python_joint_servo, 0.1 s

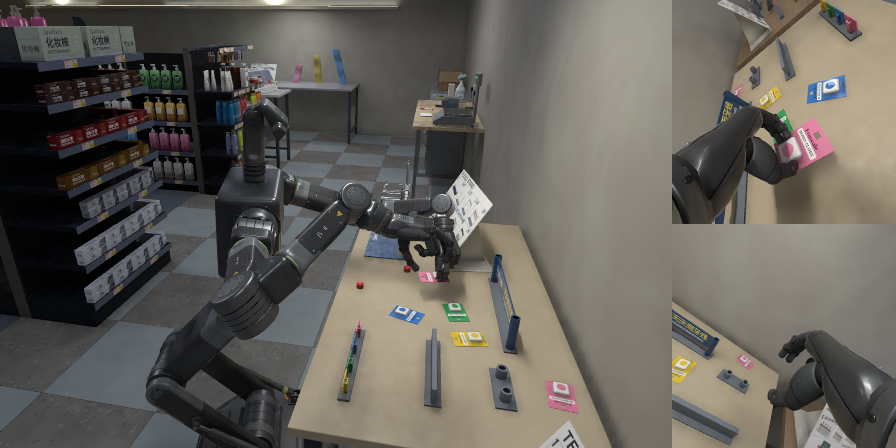R joints -6 93 41 130 64 -74 54, 429 -381 351, 42 -7 -91, 89 -16 42, 53, tips 15 13 125, 24 81 126, 7 81 125, -10 40 66, -21 39 59. L joints 70 6 -40 46 75 -88 -66, 591 32 82, 0 -1 -100, 5 100 -1, 35, tips 16 -20 124, 24 -70 125, 6 -70 125, -10 -43 56, -22 -42 51. Torso joints 280. Base. Camera 161 -1260 827, 6 91 -40, 100 -6 1
right.servo_j([-0.102, 1.619, 0.710, 2.274, 1.114, -1.285, 0.942])
right.gripper.move(0.053)
right.move_thumb(0.015, 0.013, 0.125)
right.move_index(0.024, 0.081, 0.126)
right.move_middle(0.007, 0.081, 0.125)
right.move_ring(-0.010, 0.040, 0.066)
right.move_little(-0.021, 0.039, 0.059)
left.servo_j([1.221, 0.110, -0.703, 0.811, 1.307, -1.542, -1.152])
left.gripper.move(0.035)
left.move_thumb(0.016, -0.020, 0.124)
left.move_index(0.024, -0.070, 0.125)
left.move_middle(0.006, -0.070, 0.125)
left.move_ring(-0.010, -0.043, 0.056)
left.move_little(-0.022, -0.042, 0.051)
torso.move(0.280)
base.move(0.000, 0.000, 0.000)

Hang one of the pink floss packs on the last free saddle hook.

right.servo_j([-0.102, 1.620, 0.710, 2.276, 1.115, -1.286, 0.944])
right.move_index(0.024, 0.080, 0.126)
left.servo_j([1.065, 0.242, -0.640, 1.177, 1.336, -1.548, -0.942])
left.gripper.move(0.020)
left.move_thumb(0.017, -0.032, 0.122)
left.move_index(0.023, -0.064, 0.125)
left.move_middle(0.006, -0.065, 0.124)
left.move_ring(-0.010, -0.042, 0.056)
left.move_little(-0.022, -0.042, 0.050)
